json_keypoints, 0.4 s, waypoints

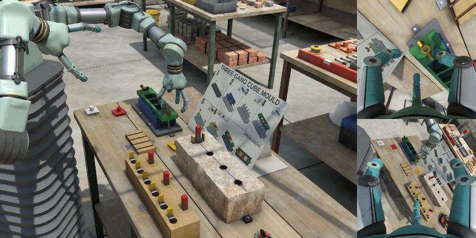R 358 -68 466, 19 79 -58, 97 -23 2, 142, tips 0 -82 147, 71 41 147, -71 41 147. L 529 350 109, 0 0 -100, -86 -51 0, 73, tips 0 45 147, 38 -22 146, -39 -22 146. Base. Camera 881 -1011 831, -21 85 -49, 97 24 0
{"right": {"points": [334.8, -163.6, 535.7, 279.2, -50.1, 465.0, 437.1, -86.7, 467.9], "thumb": [0.0, -81.8, 146.7], "index": [70.7, 40.8, 146.7], "middle": [-70.7, 40.8, 146.7]}, "left": {"points": [528.9, 349.4, 229.1, 488.4, 326.0, 109.2, 568.9, 373.1, 109.1], "thumb": [0.0, 44.8, 146.6], "index": [38.2, -22.5, 146.2], "middle": [-39.0, -22.0, 146.5]}, "base": [0.0, 0.0, 0.000]}

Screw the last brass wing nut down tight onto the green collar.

{"right": {"points": [334.9, -163.0, 535.6, 279.4, -49.4, 464.9, 437.3, -86.1, 467.9]}, "left": {"points": [570.0, 355.0, 228.5, 526.4, 332.9, 109.3, 606.9, 381.3, 107.9], "thumb": [0.0, 44.5, 146.5], "index": [38.6, -22.6, 146.3], "middle": [-39.3, -21.9, 146.9]}, "base": [-0.3, 0.4, 0.000]}
